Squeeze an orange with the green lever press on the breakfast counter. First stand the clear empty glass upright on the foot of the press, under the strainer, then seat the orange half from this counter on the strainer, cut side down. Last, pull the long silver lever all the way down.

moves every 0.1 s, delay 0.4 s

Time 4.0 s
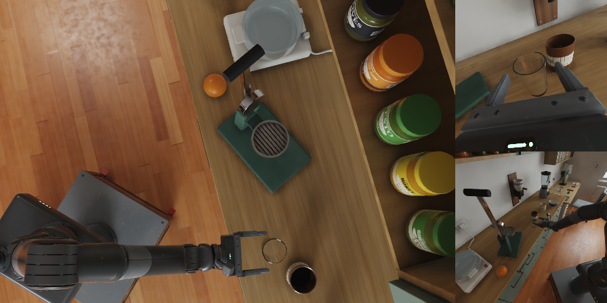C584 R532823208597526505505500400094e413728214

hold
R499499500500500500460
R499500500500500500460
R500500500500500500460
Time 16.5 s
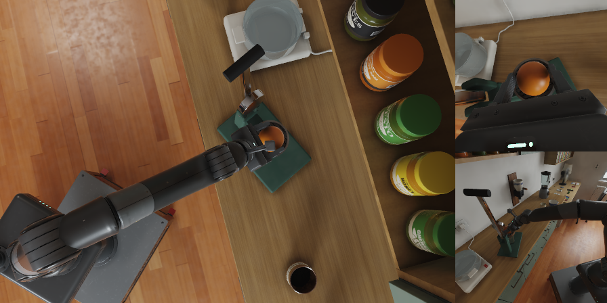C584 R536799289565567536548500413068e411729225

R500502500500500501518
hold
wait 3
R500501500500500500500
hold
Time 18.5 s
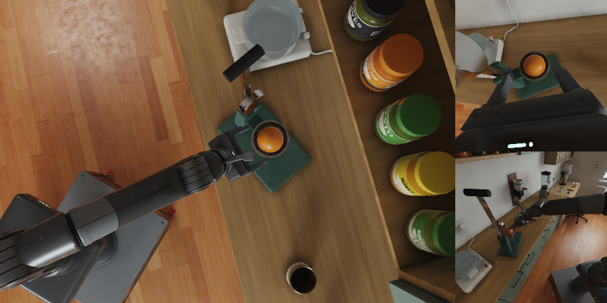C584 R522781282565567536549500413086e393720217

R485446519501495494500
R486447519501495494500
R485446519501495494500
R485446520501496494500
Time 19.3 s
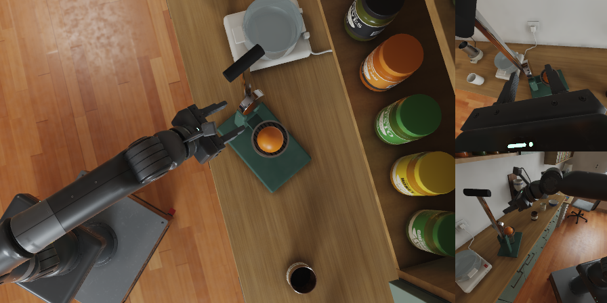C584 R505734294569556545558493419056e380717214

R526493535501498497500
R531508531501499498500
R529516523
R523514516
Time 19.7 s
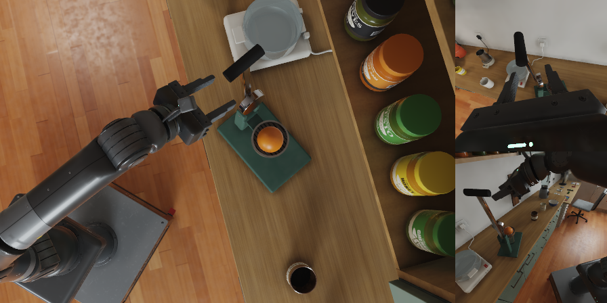C584 R500714301571549550562490422056e382718217

R514508510
R506504504
hold
hold
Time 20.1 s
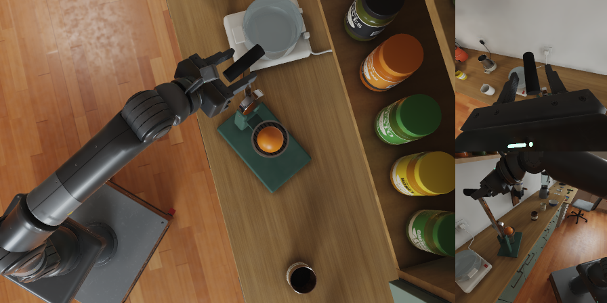C584 R512713315571546553564488424056e396723226

R500500500500500500460
R500500500500500500460
R500500500500500500460
hold
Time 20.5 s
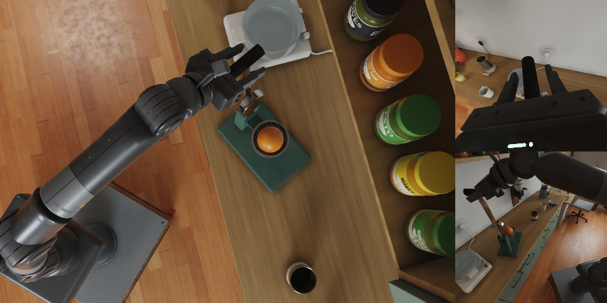C584 R515716318571546553564488424056e399724229

hold
R500500500500500500460
R500500500500500500462
hold
hold
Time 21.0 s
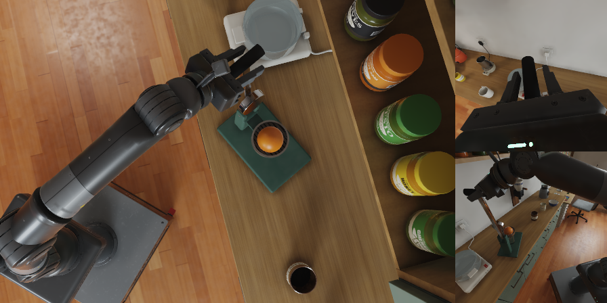C584 R515716318571546553564488424042e399724228

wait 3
R507499492502500502500
R514498483505500505500
R524498471509500508500
R530500464512500510500
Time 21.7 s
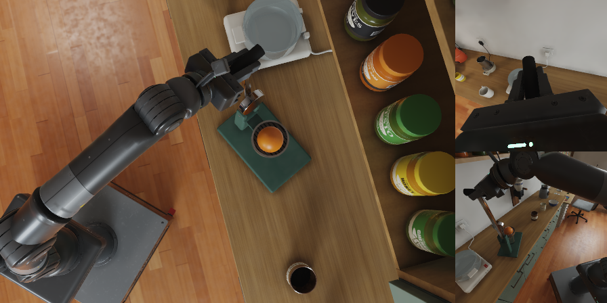C584 R515716318571546553564488424026e399724228

R535503459514501512500
R536507458514501512500
R536511457514500512500
R536514457514500512500
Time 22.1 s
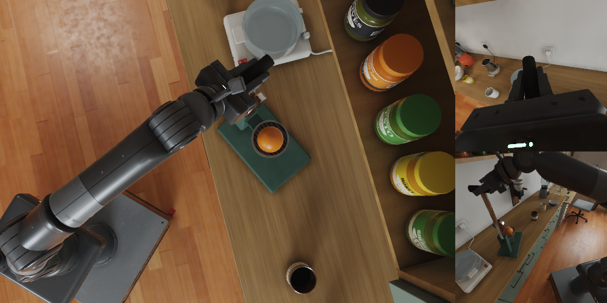C584 R521715311567546558565501424026e402725226

R535519458514500512500
R534522460514501512500
R533526461514501512500e528517474
R532529463514500512500e527518473
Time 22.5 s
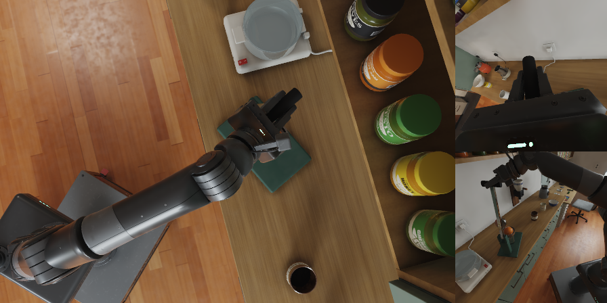C584 R533717297560545567563526426026e413729219

R531533464514500512500
R529536466514500512500
R527539468515501512500
R526542471515501512500
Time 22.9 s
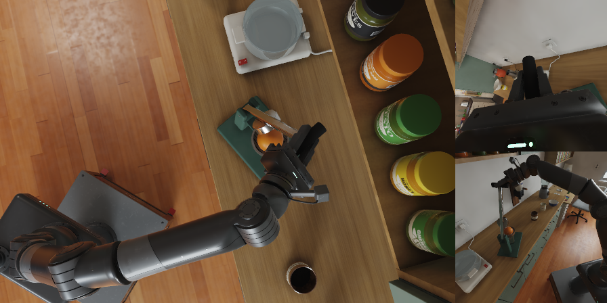C584 R548727280551539577554555436026e424735210

R523544473514500512500
R521547475514500512500
R519549478514500512500
R517550481515500512500
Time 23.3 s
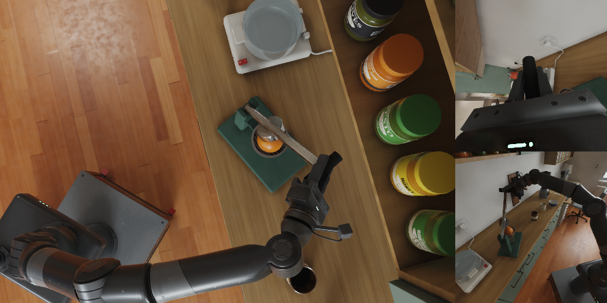C584 R559741267545530584542576450026e434743200

R514551484515500512500
R512551487514500512500
R509546490512500510500
R506539493510500509500
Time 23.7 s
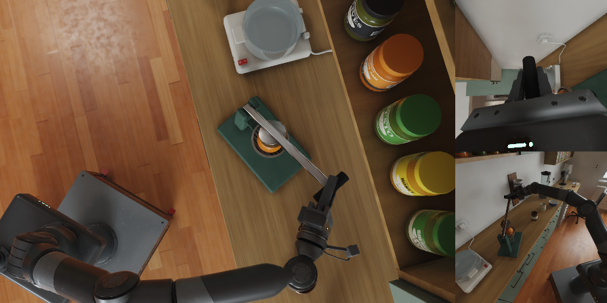C584 R566760257541519589527591468026e442753191

R504530496507500506500
R503523497506500505500
R502518498504500503500
R502517499504500503500
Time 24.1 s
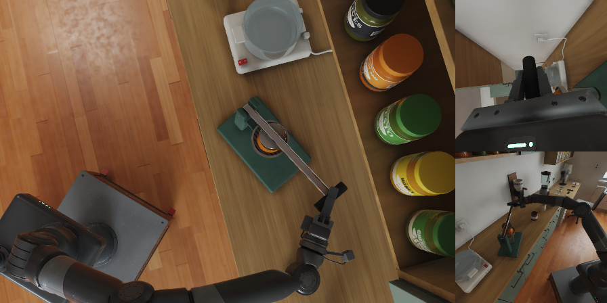C584 R570778253538508592511599487026e448763183

R502518499504500503500
R502518499504500503500
R502517499
hold
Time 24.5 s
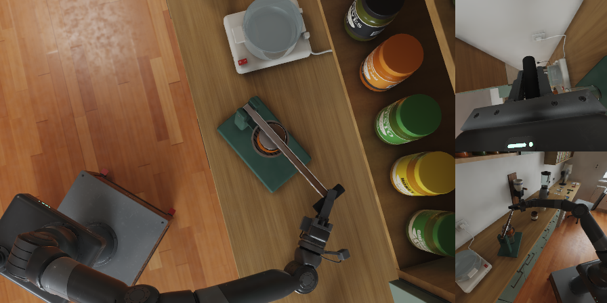C584 R571786252538504592505600494026e451768180

R502516499
hold
hold
hold
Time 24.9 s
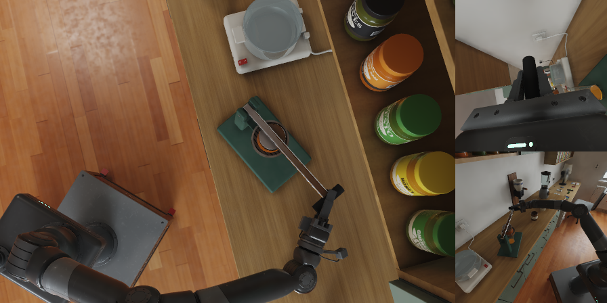C584 R571787252538501592501600499026e451769179

R502517499
hold
hold
hold
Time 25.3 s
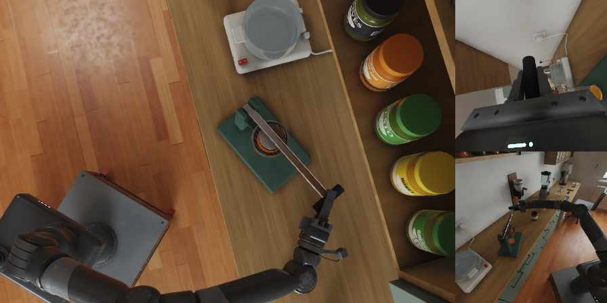C584 R571787252538501592501600499026e451769179

R502517499
hold
hold
R502517499
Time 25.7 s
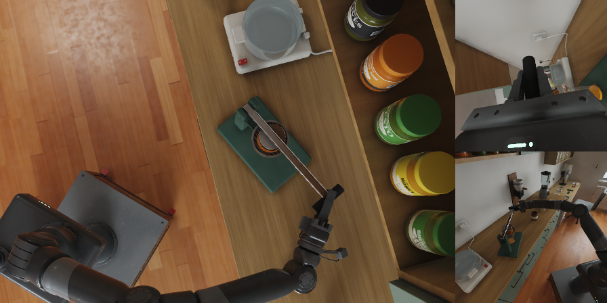C584 R571787252538501592501600499026e451769179

hold
R502517499501500501500
hold
hold
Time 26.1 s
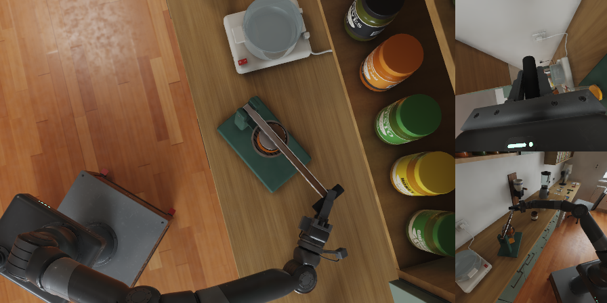C584 R571788252538501592501600499026e451769179

R502518499
hold
hold
hold
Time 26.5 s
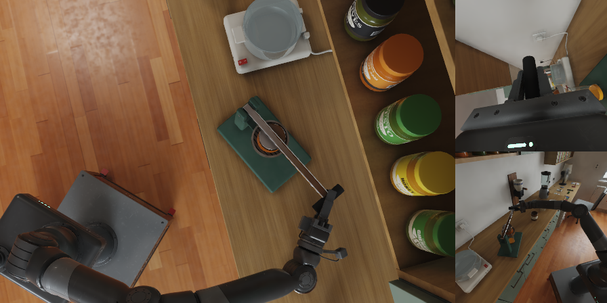C584 R571788252538500592500600500026e451769179

hold
hold
hold
hold
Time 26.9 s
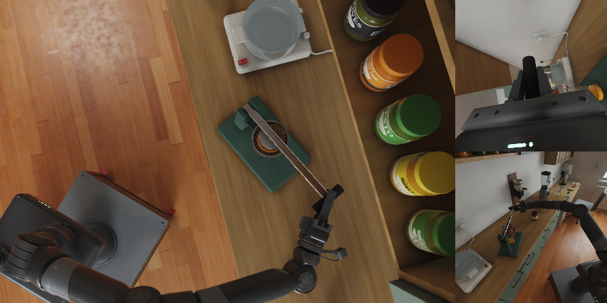C584 R571788252538500592500600500026e451770179

R502518499
hold
hold
hold
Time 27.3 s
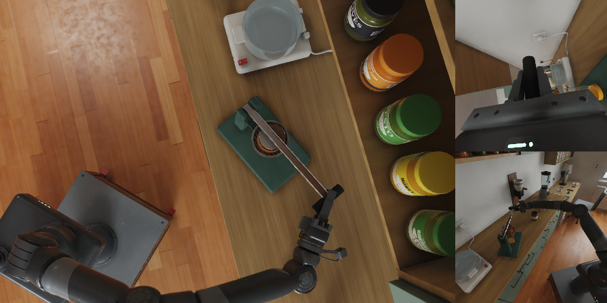C584 R571788252538500592500600500026e451770179

hold
hold
R502517499500500500524
hold
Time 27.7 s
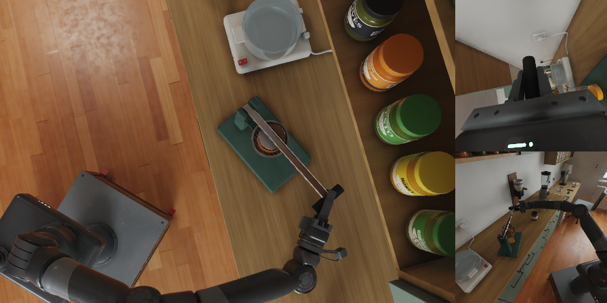C584 R571788252538500592500600500026e451770179

hold
hold
hold
hold
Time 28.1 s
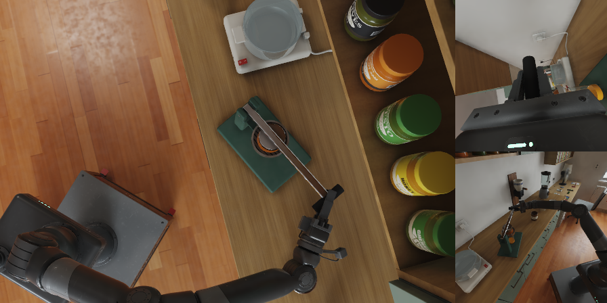C584 R571788252538500592500600500026e451770179

R500506494500500500540
R497505487499500500540
R491498475499500499534
R485493467499500498500
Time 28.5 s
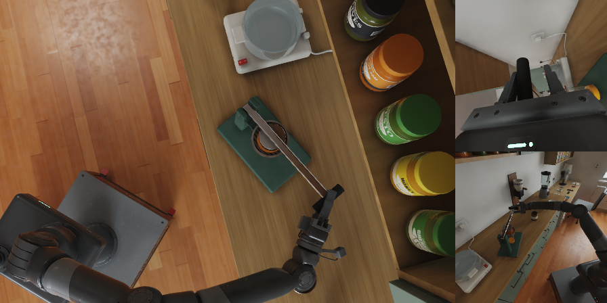C584 R571791252538500592500600500052e452771178

R483492458498500498500
R481491455
R481491455498499499500
R482491458498499498500
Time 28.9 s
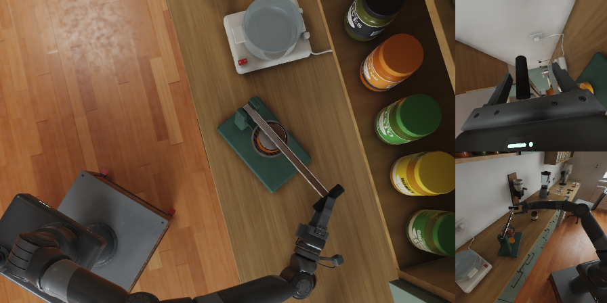C584 R569791245538501592501600499088e450769175

R485493466498500498500
R490495475
R494497486
hold
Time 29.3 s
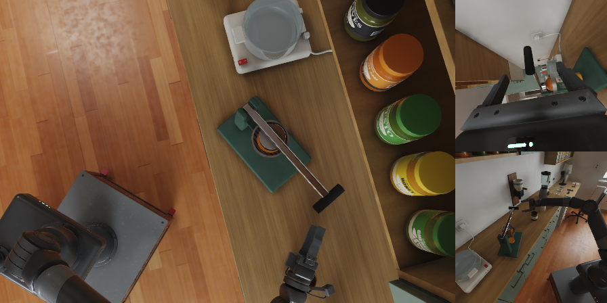C584 R561788226538502592503600496099e442763166

R499499499
hold
hold
hold
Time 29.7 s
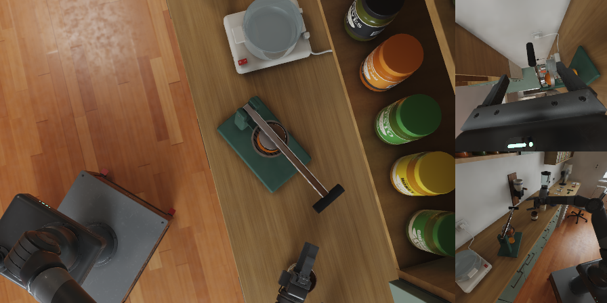C584 R557786217538503592504600495099e437759161

R500500500
hold
hold
hold
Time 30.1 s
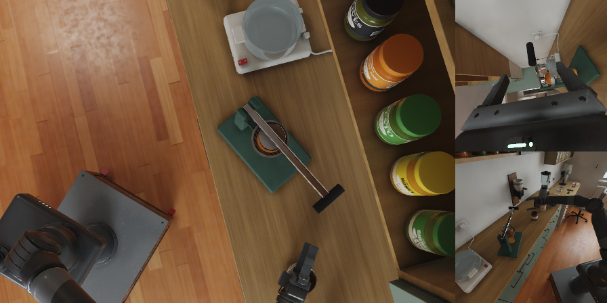C584 R557786217538503592504600495099e436759161

hold
hold
hold
hold
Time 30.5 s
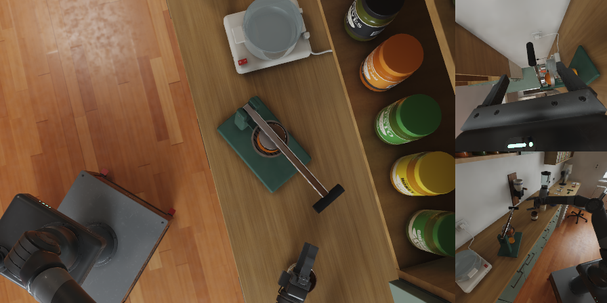C584 R557786217538503592504600495099e436759161

done
